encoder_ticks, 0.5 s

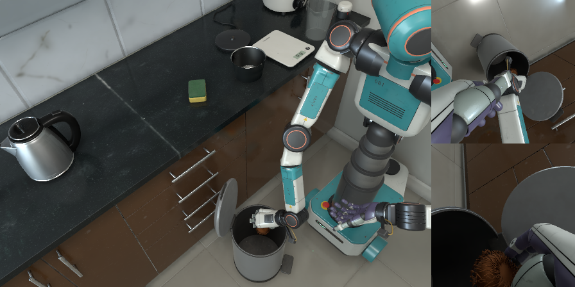R joints 45 2 -118 36 30 -70 121, 427 -173 397, -17 -32 -93, 73 -68 10, 43, tips 15 16 122, 21 75 123, 4 72 123, -12 67 120, -28 68 108. L joints -3 51 -28 128 72 -44 135, 341 53 760, 25 -97 3, -1 3 100, 0, tips 64 -96 80, 23 -88 109, 5 -93 116, -14 -87 111, -33 -77 96. Torso joints 319. Camera 922 263 1760, -37 -52 -77, -75 66 -8
2560,2071,702,2454,2387,1248,3429,43,15,16,122,21,75,123,4,72,123,-12,67,120,-28,68,108,2017,2626,1724,3509,2867,1542,3583,0,64,-96,80,23,-88,109,5,-93,116,-14,-87,111,-33,-77,96,319

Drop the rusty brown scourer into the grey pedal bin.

2561,2072,701,2456,2385,1248,3431,61,15,5,123,21,89,123,4,89,125,-12,85,122,-29,87,105,2016,2627,1725,3509,2868,1544,3582,0,65,-95,80,23,-88,109,4,-93,116,-14,-88,111,-33,-77,96,319
